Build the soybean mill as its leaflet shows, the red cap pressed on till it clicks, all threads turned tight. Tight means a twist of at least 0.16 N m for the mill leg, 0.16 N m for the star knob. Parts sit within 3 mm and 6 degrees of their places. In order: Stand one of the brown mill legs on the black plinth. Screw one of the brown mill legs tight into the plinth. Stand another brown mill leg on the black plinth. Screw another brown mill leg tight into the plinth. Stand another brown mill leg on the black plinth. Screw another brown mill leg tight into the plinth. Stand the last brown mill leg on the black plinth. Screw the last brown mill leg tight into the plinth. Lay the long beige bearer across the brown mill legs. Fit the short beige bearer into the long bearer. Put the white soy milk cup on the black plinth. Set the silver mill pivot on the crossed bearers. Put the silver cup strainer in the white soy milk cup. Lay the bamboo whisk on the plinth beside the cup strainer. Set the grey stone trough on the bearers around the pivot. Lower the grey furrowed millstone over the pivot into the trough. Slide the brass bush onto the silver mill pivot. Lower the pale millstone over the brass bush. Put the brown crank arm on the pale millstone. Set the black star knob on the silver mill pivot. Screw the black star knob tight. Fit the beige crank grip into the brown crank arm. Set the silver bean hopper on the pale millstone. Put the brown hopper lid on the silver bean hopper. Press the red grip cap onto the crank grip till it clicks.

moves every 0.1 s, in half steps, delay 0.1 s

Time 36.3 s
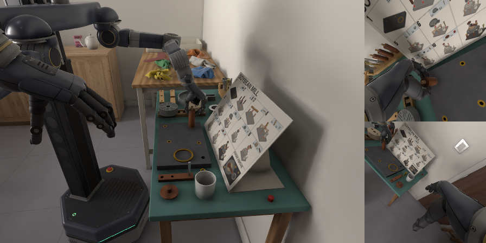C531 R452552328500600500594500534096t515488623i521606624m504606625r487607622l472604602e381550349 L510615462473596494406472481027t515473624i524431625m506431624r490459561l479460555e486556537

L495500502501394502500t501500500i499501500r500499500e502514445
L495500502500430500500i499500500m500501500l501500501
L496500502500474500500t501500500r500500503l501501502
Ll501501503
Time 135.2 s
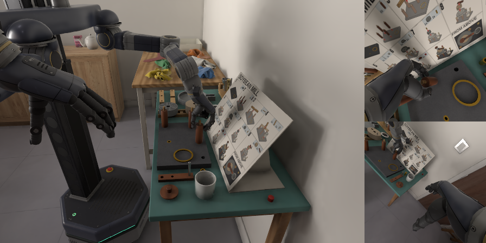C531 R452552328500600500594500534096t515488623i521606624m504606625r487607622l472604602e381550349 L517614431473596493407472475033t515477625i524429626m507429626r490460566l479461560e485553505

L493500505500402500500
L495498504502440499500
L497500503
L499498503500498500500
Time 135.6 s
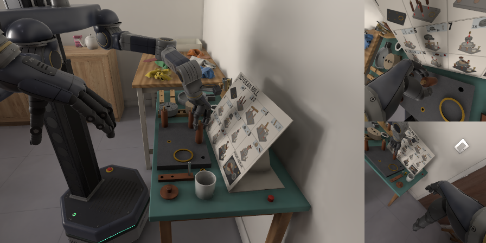C531 R452553328500600500594500534096t515488623i521606624m504606625r487607622l472604602e381550349 L517614431484596478442473423033t515477625i524429626m507429626r490460566l479461560e481554495

hold
Lt500495500i500505500m500506500
L499498503500504500500t500494500i500506500
L499498503500510500500i500506500m500507500
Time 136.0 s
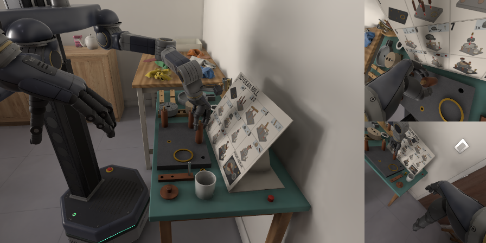C531 R452552328500600500594500534096t515488623i521606624m504606625r487607622l472604602e381550349 L517614431484596478443473422031t515476625i524430626m507430626r490460566l479461560e481554494

L498500501498526501500t501493498i499505499m499505498
L499500498498546501500t502477492i498511496m499512494r500500498l500500498e510492522
L499500498500574500500t504463484i497518493m499518491r500500497
L499498498500596500500t504459481i497521492m499521490l501500497
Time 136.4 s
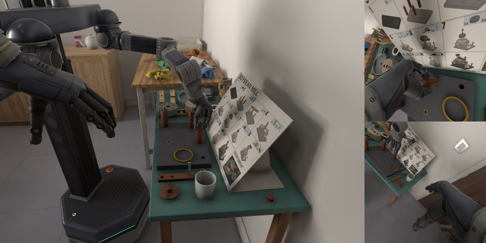C531 R452552328500600500594500534096t515488623i521606624m504606625r487607622l472604602e381550349 L517614431479596481429472435025t516473624i524433626m506433626r490460566l479461559e482553498

L499498498498604501500r500500497l501499497e516500552
L497498499498604501500m500522490r500500497
L497498499498604501500l500500498e509504546
L496498500499606503500t503461482r500500497l500500498
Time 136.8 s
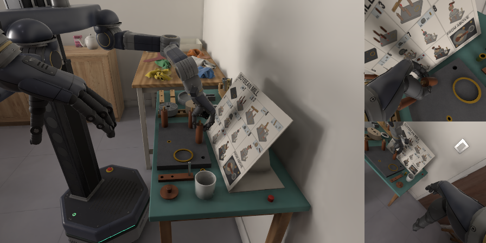C531 R452552328500600500594500534096t515488623i521606624m504606625r487607622l472604602e381550349 L517615431473596498404473493023t516472624i523433625m504433626r490460562l479460556e486553509

L496498500499606503500
L494498501499606503500r500499497l500499498e501516517
L494498501499606503500
L494498501501604502500
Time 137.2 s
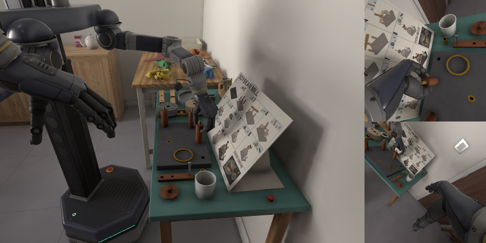C531 R452552328500600500594500534096t515488623i521606624m504606625r487607622l472604602e381550349 L517615431480596519428472564024t516472624i523434625m506433626r490460559l479460554e486555515

L493498503501604502500r500499498l500499498e493514475
L493498503501606502500e491506460
L493498505501606502500e489498446
L494498507501606502500t502461481r499499499e484494433
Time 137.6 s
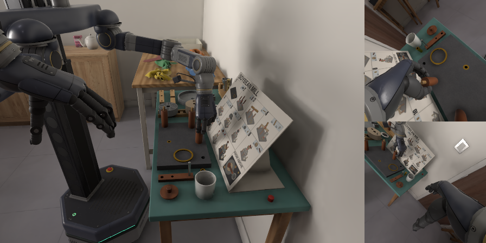C531 R452552328500600500594500534096t515488623i521606624m504606625r487607622l472604602e381550349 L517615431502596527505473596024t516472624i523434625m506433626r490458557l478459551e485558511

L494498507502606499500e480486419
L496498506502600499500e470480411
L498498505502562499500
L498498505502522499500
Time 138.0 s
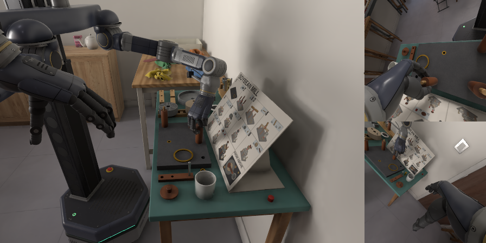C531 R452552328500600500594500534096t515488623i521606624m504606625r487607622l472604602e381550349 L517615431520596518572473564024t515472624i524434625m506433626r490458556l478459551e481556496

hold
hold
hold
hold
L499498503502498499500t501479493i499510497m500512495
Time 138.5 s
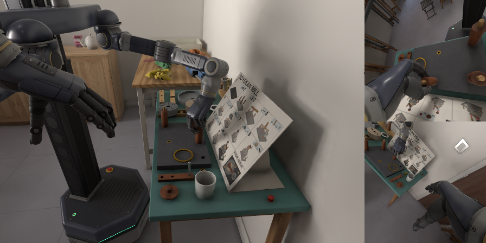C531 R452552328500600500594500534096t515488623i521606624m504606625r487607622l472604602e381550349 L517615431522596516578473557024t514472624i524434625m506432626r490458556l478459551e480556494

L499498503502492499500t500499500i500501500m500501500
L499498503501474497500t500502500i500499500m500499500
L499498503501452497500t500503500i499497500m500497500
L501498502502426499500t500503500i499496500m500496500e517510554
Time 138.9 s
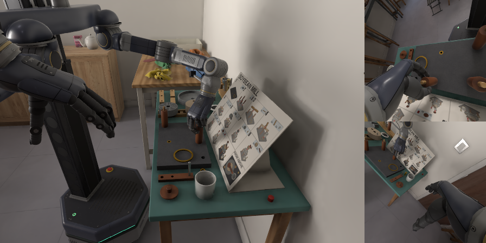C531 R452552328500600500594500534096t515488623i521606624m504606625r487607622l472604602e381550349 L517615431519596519569473567028t514474624i524432626m506431626r490458556l478459551e481556496

L501500502500404500500t500503500m500496500
L501500502500396500500i500498500
L501498502500394500500m500500499e510500548
L501498502499396498500t500502500m500501500
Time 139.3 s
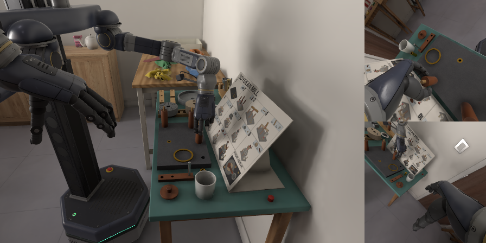C531 R452552328500600500594500534096t515488623i521606624m504606625r487607622l472604602e381550349 L517615432502596528508472596034t514477624i524428626m506427626r490458556l478459551e485559509

L501498502497398499500t501502500i500501500m500502500r500502502l501502502e507486525
L501498502498398501500t501501500i500502500r500502506l501502506
L502498504500396500500t501500500m500501499r500501505e502480495
L500498504500394500500r500500503l500501503
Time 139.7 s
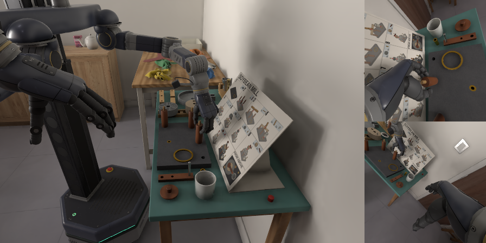C531 R452552328500600500594500534096t515488623i521606624m504606625r487607622l472604602e381550349 L517615432484596523446472579035t515478624i524429625m506428626r490460558l479460553e486556515

L498498505500394500500t500499500r500500502l500500502e498482470
L500498504500394500500r500500502l500500502
L500498504500394500500
L498498505500394500500r500500502e486496449
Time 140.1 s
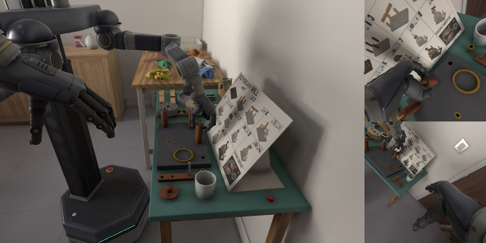C531 R452552328500600500594500534096t515488623i521606624m504606625r487607622l472604602e381550349 L517615431472596502404472506033t515477624i524430626m506429625r490460563l478461558e486552511

L496500506500394500500r500500502l501500501
L498498505500394500500
L495500504500400500500r500500502e478502435
L495500504502436499500l500500501
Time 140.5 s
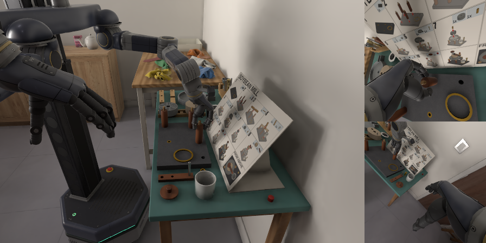C531 R452552328500600500594500534096t515488623i521606624m504606625r487607622l472604602e381550349 L517615431479596481429472435033t515477624i524430626m506429625r490460565l479461559e483553499

L497498503500476500500
hold
hold
L499498503500504500500t500497500i500504500m500503500
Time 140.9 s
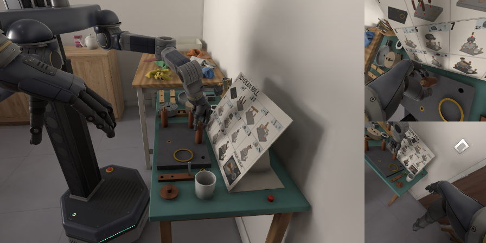C531 R452552328500600500594500534096t515488623i521606624m504606625r487607622l472604602e381550349 L517615431483596478444472422033t515477624i524430626m506429625r490460566l479461560e481553495

L498498501500510500500t500489500i500505500m500511500
L500498500499526498500i500506500
L500500500499548498500t500497499i500503499m500500499
L499500498500574500500t502483494i499509497m500506496r500500498l500500498
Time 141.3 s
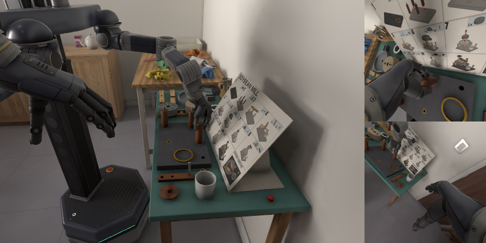C531 R452552328500600500594500534096t515488623i521606624m504606625r487607622l472604602e381550349 L517614432481596480433473431026t515474625i524432626m506433627r490460566l479461560e482552496

L499500498500594500500t504468486i498516494m499513492r500500497l501500497e516496547
L499500498498604501500t504465484i497519493m499516492
L499498498498606501500t502474490i498514496m499513495r500500497l501499497e514500546
L497498499498606501500t502475491m500512495r500500497
